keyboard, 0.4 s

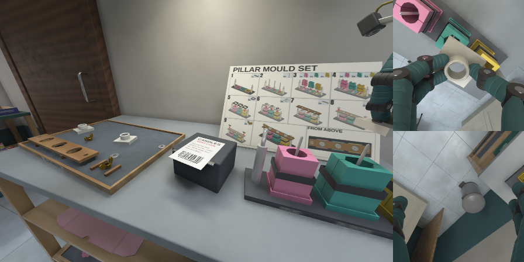R 400 -95 -138, 0 100 0, -42 0 91, 126, tips 0 -75 146, 12 74 147, -12 74 147. L 278 42 171, -1 100 -1, 97 2 25, 23, tips 0 20 145, 12 -20 146, -12 -20 146. Base. Head 40 22. Camera 222, 0 37 93, 100 0 0

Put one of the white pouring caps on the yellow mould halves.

L> d58 f19 s21 e3 x15
